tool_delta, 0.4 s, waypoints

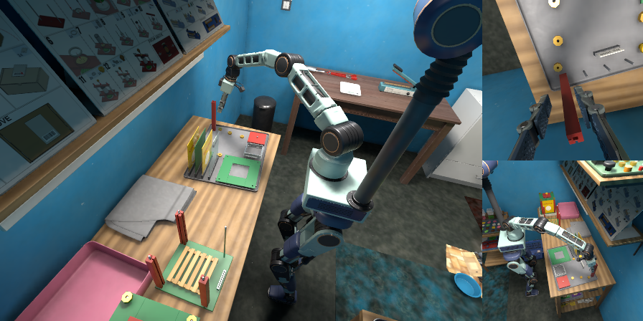R -62 755 1250, -25 97 4, -22 -1 -98, 43. Base. Camera 928, 5 68 73, 100 -7 0

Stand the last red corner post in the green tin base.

R470504566502499500500 B500500500
